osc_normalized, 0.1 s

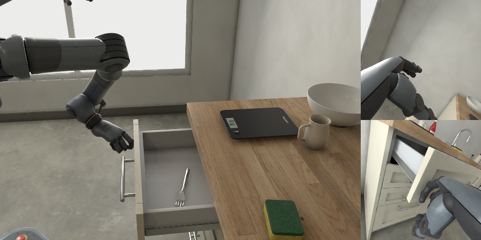R 440 -267 743, 26 -26 -93, -4 -97 26, 13, tips 17 25 108, 26 66 109, 6 44 75, -13 40 66. L 582 69 1213, 18 -92 -36, -98 -13 -17, 96, tips 17 13 122, 29 -106 124, 6 -107 125, -18 -107 121. Camera -255 -1038 1487, 69 51 -52, 61 -79 2

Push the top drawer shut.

[0.093, -0.094, 0.001, -0.013, -0.010, 0.005, 0.71, 0.000, 0.000, 0.000, 0.000, 0.000, 0.000, 0.000, 0.000, 0.000, 0.000, 0.000, 0.000, 0.000, 0.000, 0.000, 0.000, 0.000, 0.000, -1.00, 0.000, 0.000, 0.000, 0.000, 0.000, 0.000, 0.000, 0.000, 0.000, 0.000, 0.000, 0.000]
